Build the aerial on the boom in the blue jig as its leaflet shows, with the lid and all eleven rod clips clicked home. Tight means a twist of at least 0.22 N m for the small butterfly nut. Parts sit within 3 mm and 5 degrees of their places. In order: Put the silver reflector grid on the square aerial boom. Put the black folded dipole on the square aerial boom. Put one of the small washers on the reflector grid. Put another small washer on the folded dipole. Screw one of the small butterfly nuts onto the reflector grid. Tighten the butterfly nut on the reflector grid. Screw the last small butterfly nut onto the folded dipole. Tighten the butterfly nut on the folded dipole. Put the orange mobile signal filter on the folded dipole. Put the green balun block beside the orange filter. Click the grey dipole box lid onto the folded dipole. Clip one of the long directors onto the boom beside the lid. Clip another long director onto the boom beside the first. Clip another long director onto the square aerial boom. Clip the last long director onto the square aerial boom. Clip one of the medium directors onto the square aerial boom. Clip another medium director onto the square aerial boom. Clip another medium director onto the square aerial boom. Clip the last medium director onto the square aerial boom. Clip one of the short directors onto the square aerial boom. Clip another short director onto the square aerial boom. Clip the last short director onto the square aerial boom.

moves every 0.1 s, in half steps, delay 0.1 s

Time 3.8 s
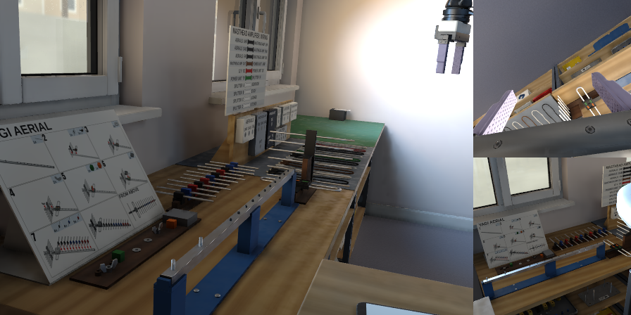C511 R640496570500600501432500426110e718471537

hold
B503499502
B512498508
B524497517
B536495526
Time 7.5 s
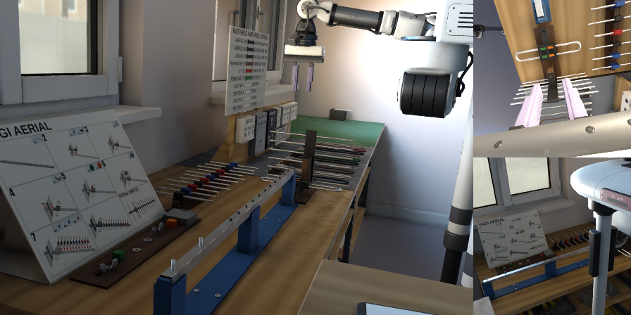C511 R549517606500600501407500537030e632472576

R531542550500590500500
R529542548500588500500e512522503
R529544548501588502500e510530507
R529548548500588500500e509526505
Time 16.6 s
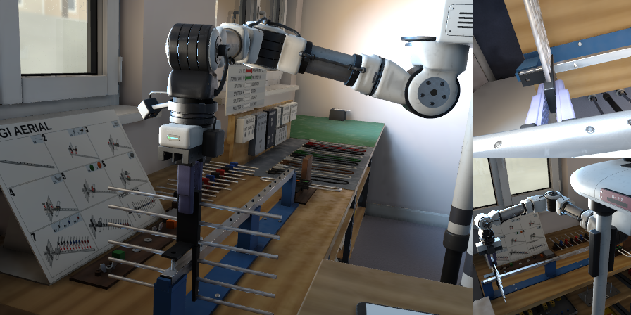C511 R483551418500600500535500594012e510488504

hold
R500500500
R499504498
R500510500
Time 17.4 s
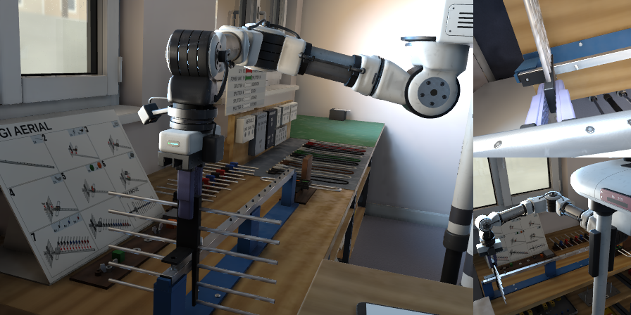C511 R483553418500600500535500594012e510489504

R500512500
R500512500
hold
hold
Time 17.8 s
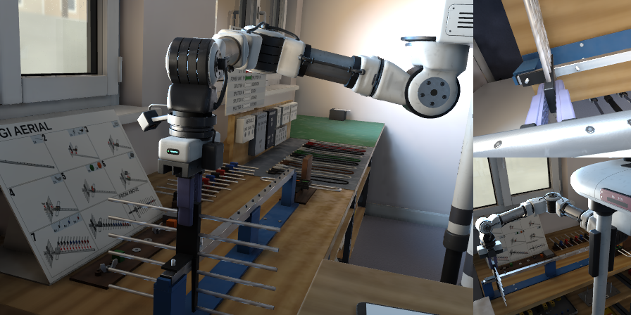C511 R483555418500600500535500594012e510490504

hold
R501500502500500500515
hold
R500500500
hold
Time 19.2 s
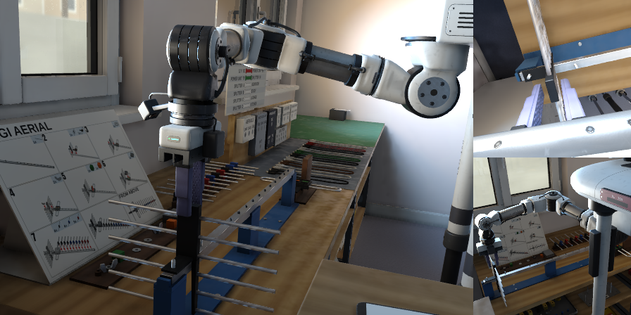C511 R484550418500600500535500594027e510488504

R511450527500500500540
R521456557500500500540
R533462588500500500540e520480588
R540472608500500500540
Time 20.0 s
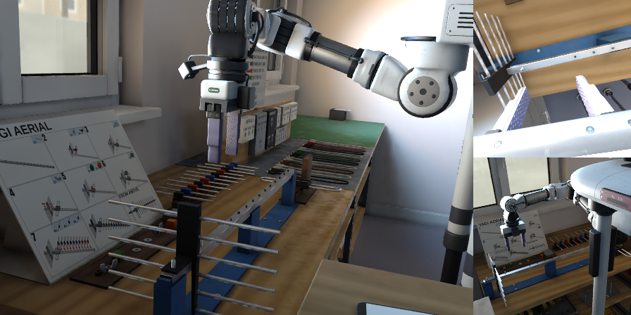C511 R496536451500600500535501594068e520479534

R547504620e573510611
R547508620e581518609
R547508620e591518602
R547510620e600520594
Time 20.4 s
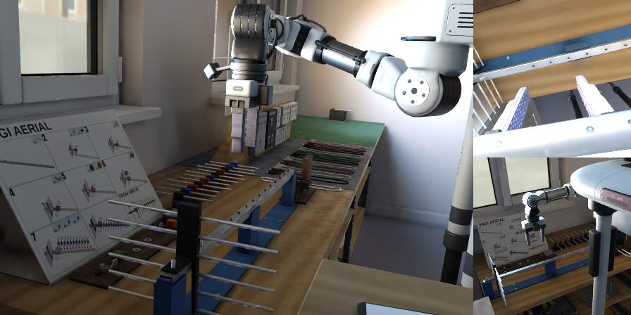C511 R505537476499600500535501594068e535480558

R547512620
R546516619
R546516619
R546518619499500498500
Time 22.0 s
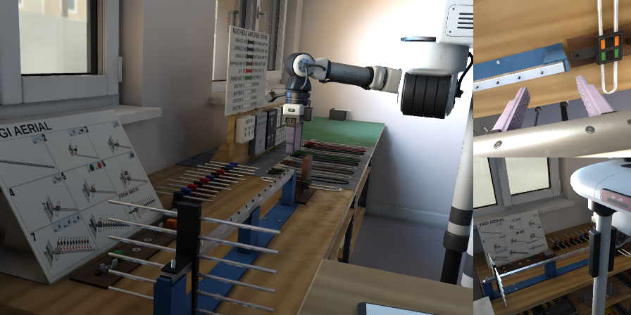C511 R543557575500600499536501593068e630506584

R540552608
R538560599
R533564586
R521562560e511534491
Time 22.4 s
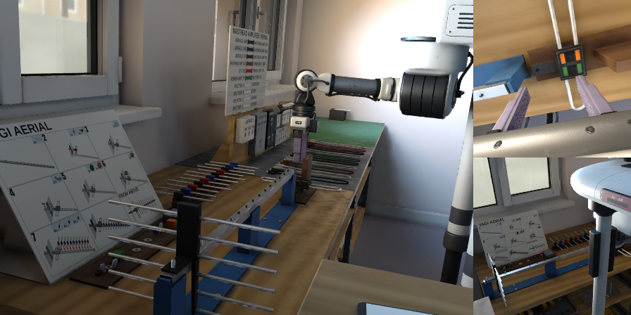C511 R551568596501600499536501593068e639511580

R510552533
R503532513
hold
R499500498501500502500
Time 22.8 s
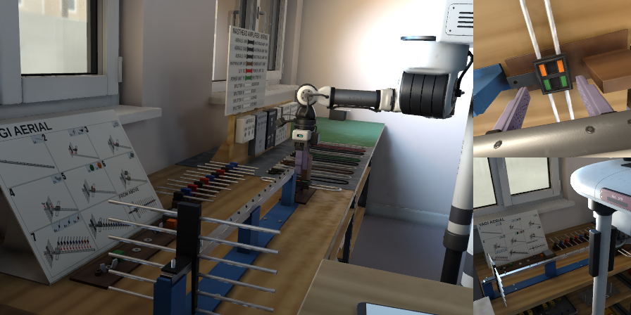C511 R553577603501600499536500593068e640517579

R499498498
R498502501
R498514504
R499528506
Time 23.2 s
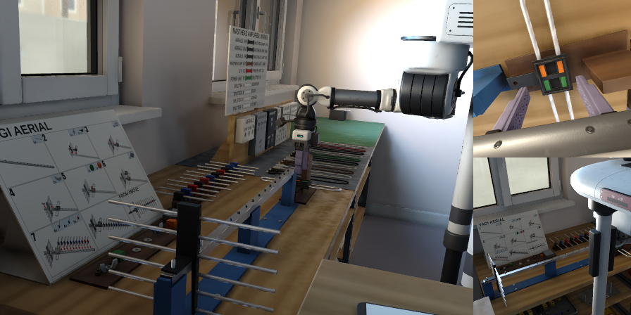C511 R553577603500600500536500593068e640517579

R499538506
R500540503
R500536500
R500526500
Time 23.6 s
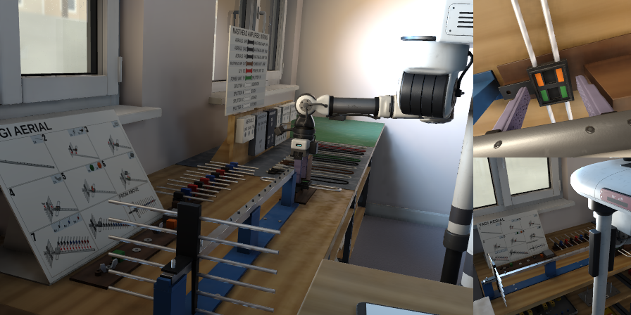C511 R553585604500600499536500593068e639520579

R500514500
hold
hold
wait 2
R500500500500500500460
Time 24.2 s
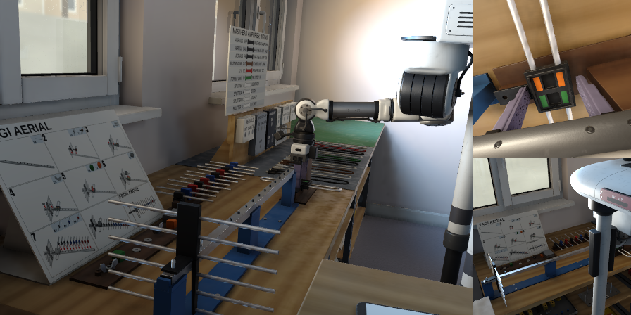C511 R553588604500600500536500593068e639522578

R500500500500500500460
R500500500500500500460
hold
R500500500500500500460
R500500500500500500490
R500500500500500500490
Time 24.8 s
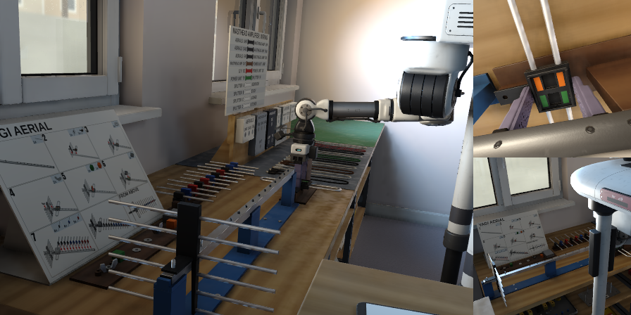C511 R553588604500600500536500593057e639522578

R500500500500500500490
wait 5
R500484500
R500466500
R500450500
R500440500
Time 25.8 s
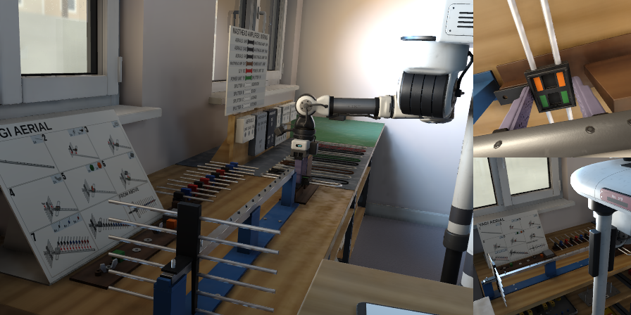C511 R553583604500600500536500593057e639520579

R500436500e502472503
R499436498e500478503
R494440489e498474504
R489444473e498470504
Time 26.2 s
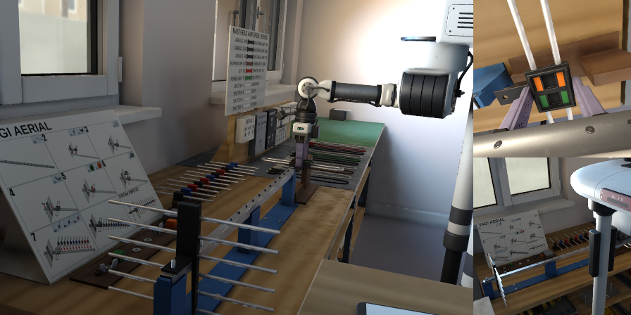C511 R553570603500600500536500593057e640514579

R479448443e492474506
R467450414e480480510
R458458393
R455464383
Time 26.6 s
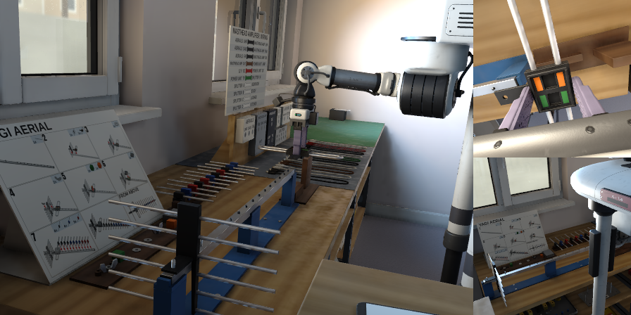C511 R548559590500600500536500593057e638509580

R456472380
R455478379
R453482377
R453484377500500500500e408488525
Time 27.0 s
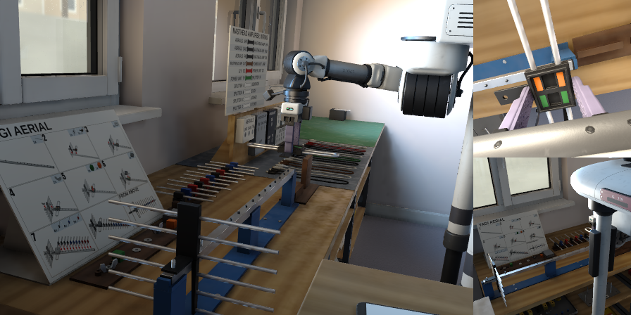C511 R539554565500600500536500593057e628505585

R453488377
R453490377
R455492379
R453492377
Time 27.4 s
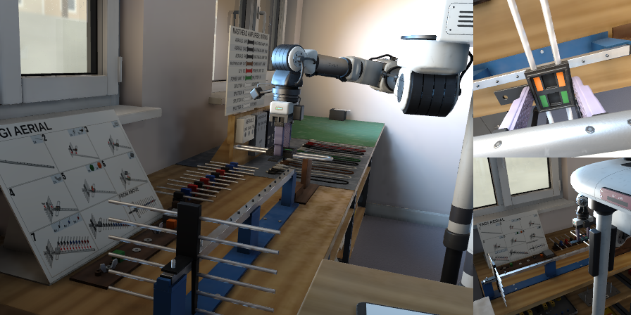C511 R529551539500600501536499593057e606501589

R453496377
R453498377
R453500377499500498500
R452500378e355488445
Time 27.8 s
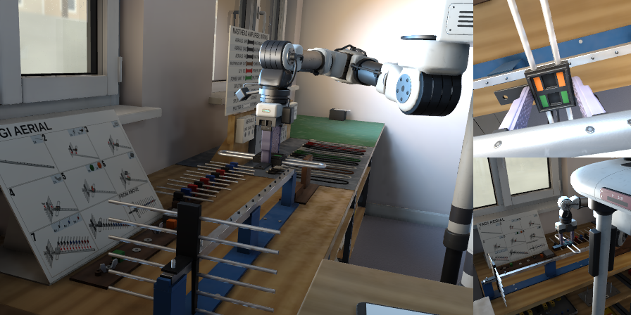C511 R519550513500600500536500593057e577496586

R452502378500500500500e362494435
R453504380e371496425
R453506377
R453508377
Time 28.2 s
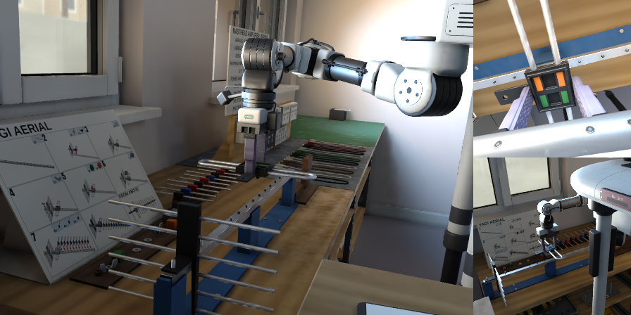C511 R510551487501600500536499593057e547494572

R452512378
R453516380
R455522386500500503500
R458528393
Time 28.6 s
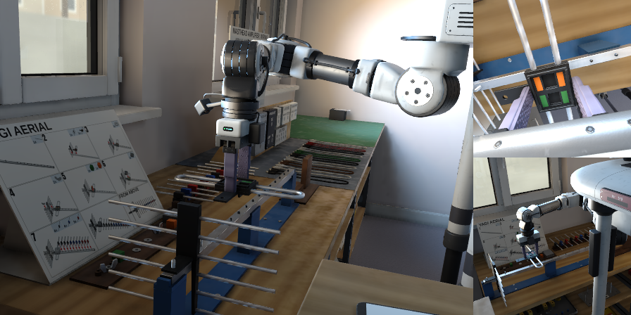C511 R500554461501600500536499593057e526493551

R467534422
R479536450
R489524479
hold
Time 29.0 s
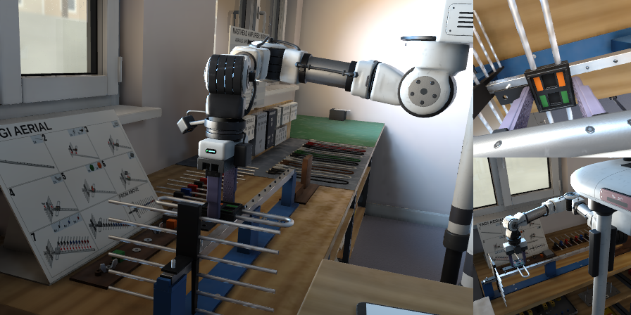C511 R495561446500600500536500593057e516496534

hold
hold
hold
R498504501e499510498
R498508501
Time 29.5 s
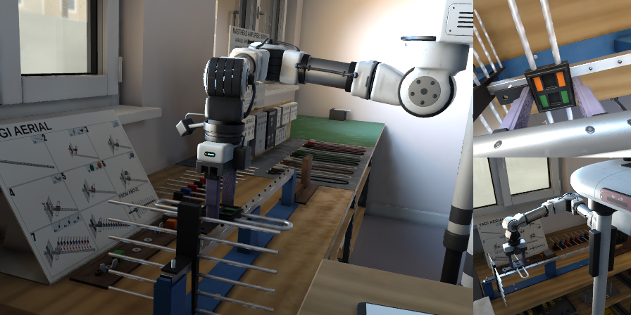C511 R494561446500600500536500593057e516497533

R497512502
R497512502
R498510501
R500510500
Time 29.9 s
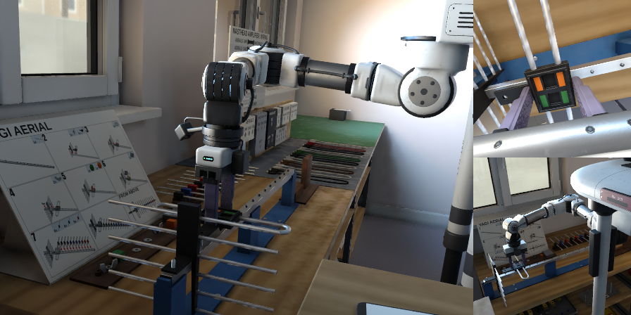C511 R494563447500600500536500593057e516499534

R500512500
R500512500
R500512500
R500512500
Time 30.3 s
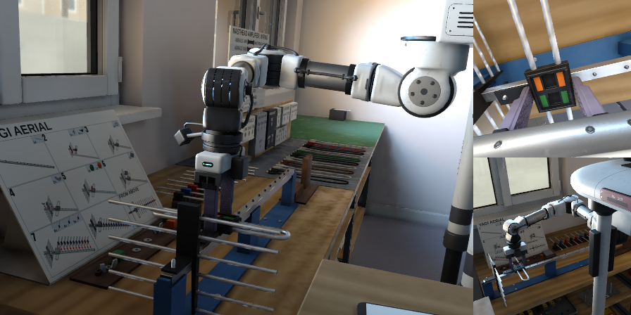C511 R494566446500600500536500593057e516500534

R500510500
R501506502
hold
hold
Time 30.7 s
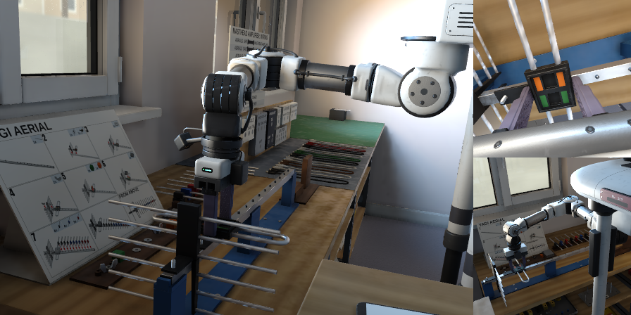C511 R494568447500600500536500593057e516501534

R500500500502500499512
hold
hold
hold
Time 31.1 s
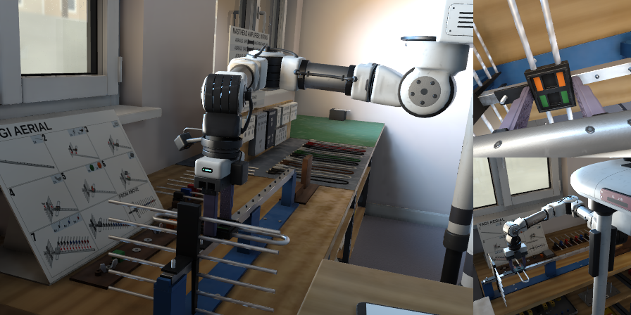C511 R494568446500600500536500593057e516501533

hold
hold
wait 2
R500482500
R498462501
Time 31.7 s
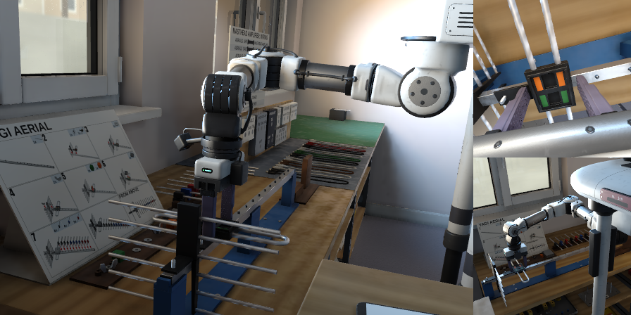C511 R494568447500600500536500593069e515501533

R490452507
R479454519500500500460
R454460538
R430468556
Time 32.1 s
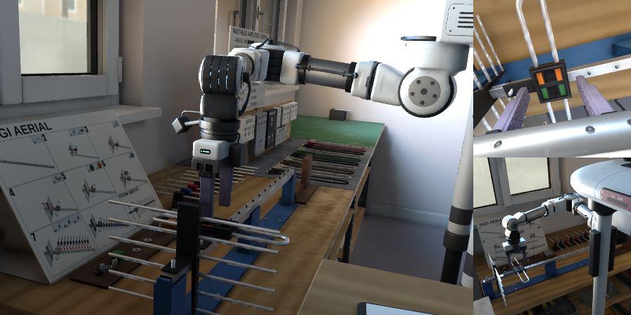C511 R492559448500600500536500593069e516496535

R414486569
R408504574
R408524574
R411538571
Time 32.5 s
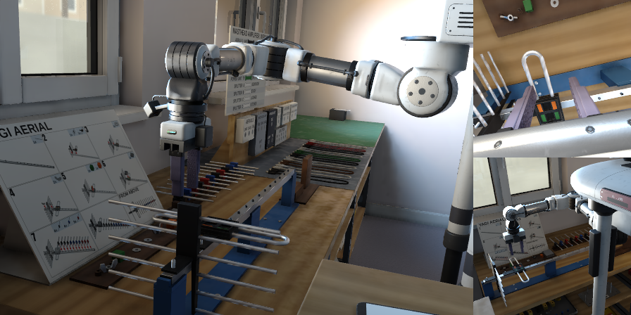C511 R475556461501600500536500593042e519495540

R420558567
R429576559
R444590545
R460594530
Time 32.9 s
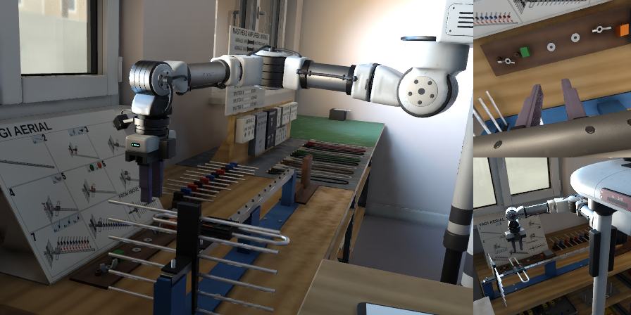C511 R458567475501600500536499593029e519502541

R479582516
R491562505
R496534501
R500514500
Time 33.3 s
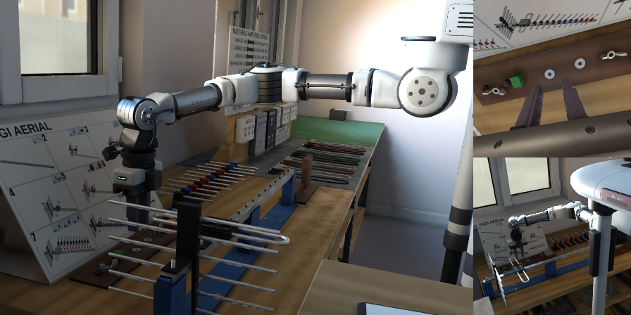C511 R453583480501600500536499593029e518510539

hold
hold
R499520498e500518497
R496540495
